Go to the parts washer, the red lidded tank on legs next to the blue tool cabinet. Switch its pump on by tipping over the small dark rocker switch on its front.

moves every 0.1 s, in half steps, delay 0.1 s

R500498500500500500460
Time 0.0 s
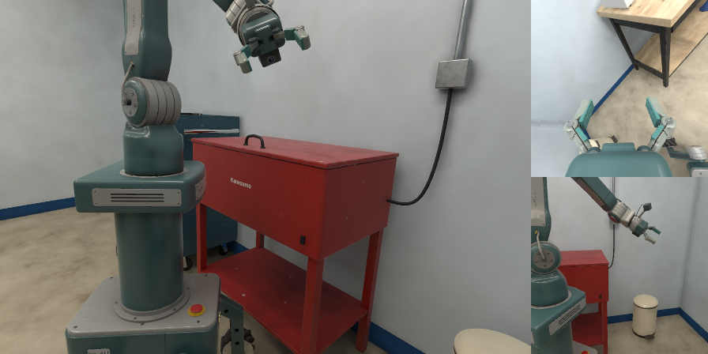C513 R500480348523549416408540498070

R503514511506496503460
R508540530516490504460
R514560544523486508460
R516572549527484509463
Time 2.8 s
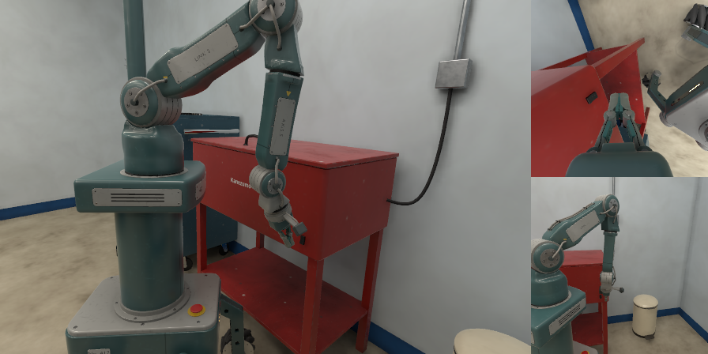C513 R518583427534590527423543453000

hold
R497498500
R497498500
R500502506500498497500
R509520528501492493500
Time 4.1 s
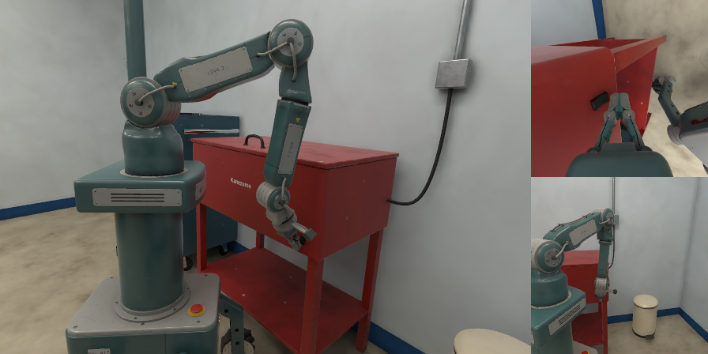C513 R526593444540585535437553444000

R513496512
R514496511
R516496512
hold
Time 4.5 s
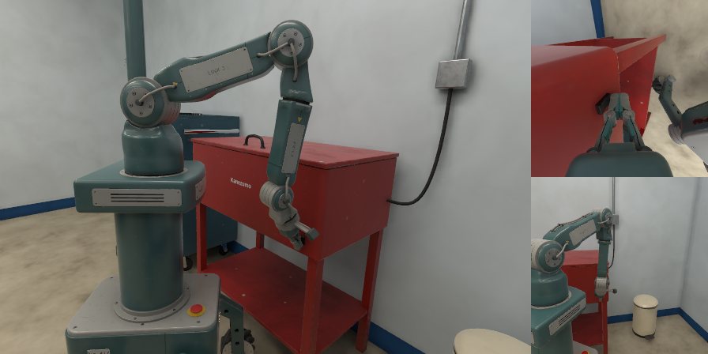C513 R527594445538586535436552443000

R516494510
hold
hold
R513492510
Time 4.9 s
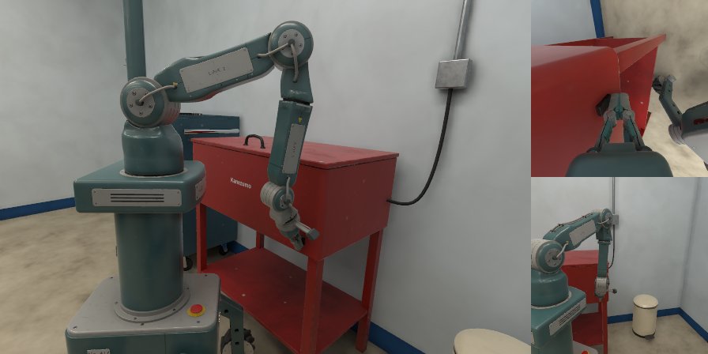C513 R527594445538586534436551443000

R507494504
R497496494
R478496479
R458492463
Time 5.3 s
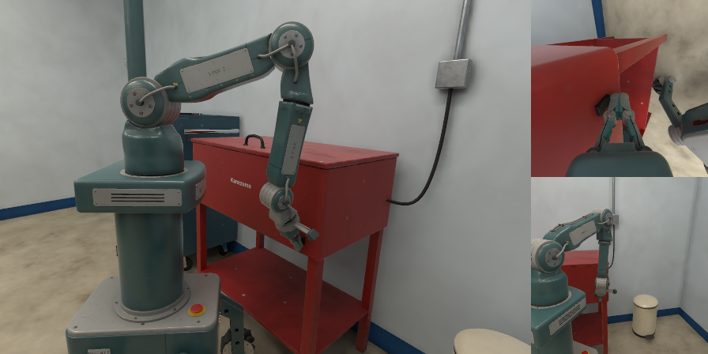C513 R526594444539585535437553443000

R443486450501500499540
R431480442500500500540
R433476443500500500540
R445478453500500500540
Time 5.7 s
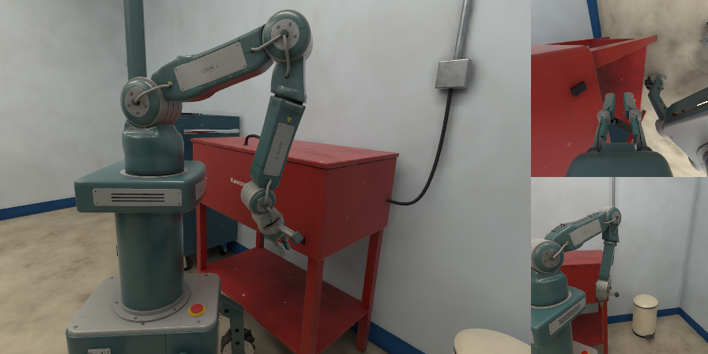C513 R514591433540585535437553443021

R461482465500500500540
R476488479
R487494490
R494496497
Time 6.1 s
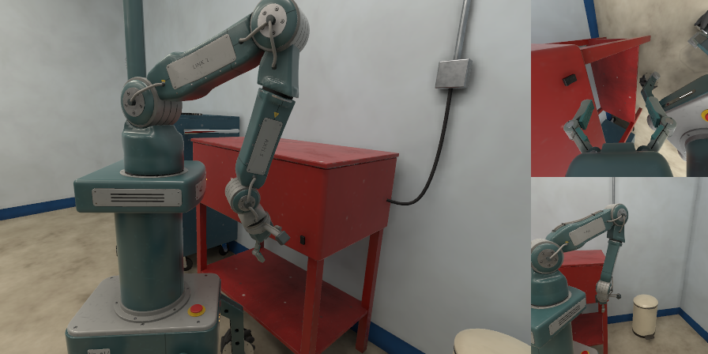C513 R506588426540585535437553443070

hold
hold
hold
hold
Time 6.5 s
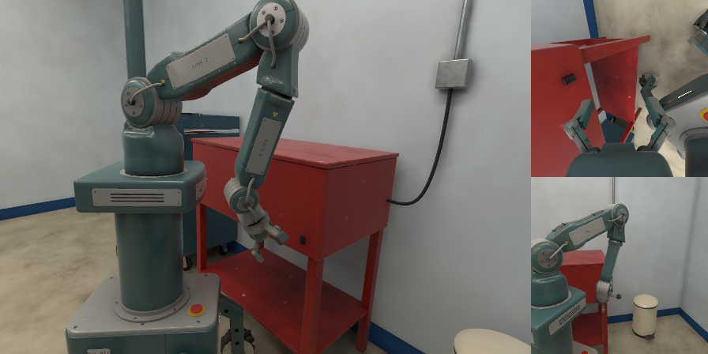C513 R506588426540585535437553443070

R497496500
R497494500
hold
hold
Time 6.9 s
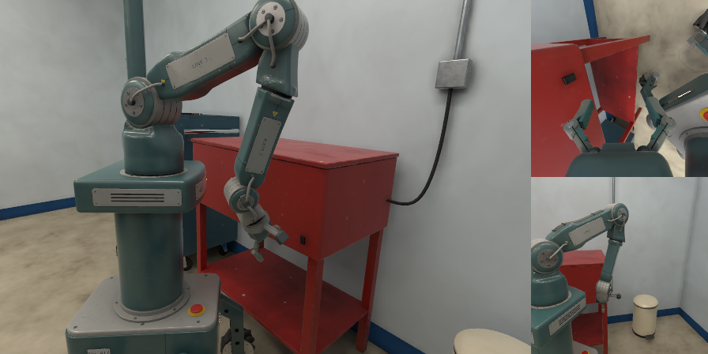C513 R506588426540585535437553443070

hold
hold
hold
hold
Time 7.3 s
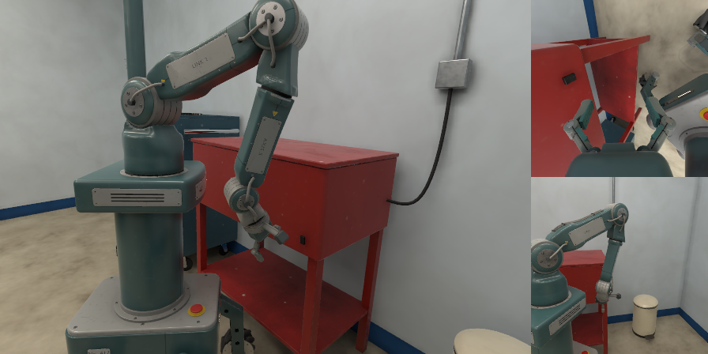C513 R506588426540585535437553443070

hold
hold
hold
hold
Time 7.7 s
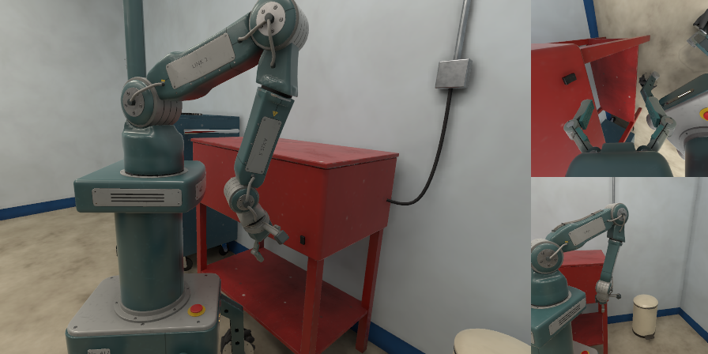C513 R506588426540585535437553443070

hold
hold
hold
hold
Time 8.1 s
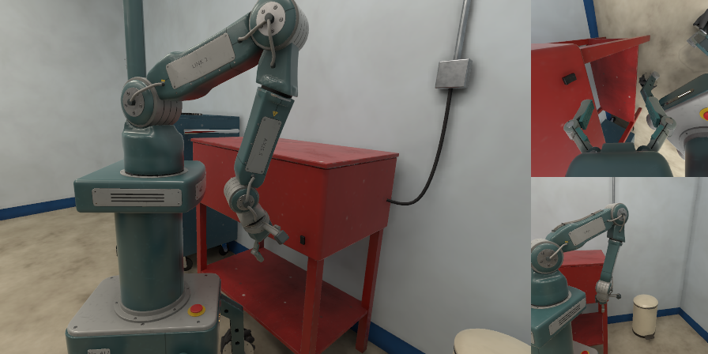C513 R506588426540585535437553443070

hold
hold
hold
hold
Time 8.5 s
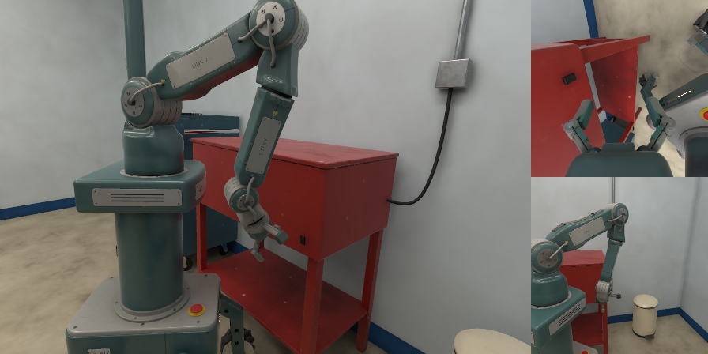C513 R506588426540585535437553443070

done
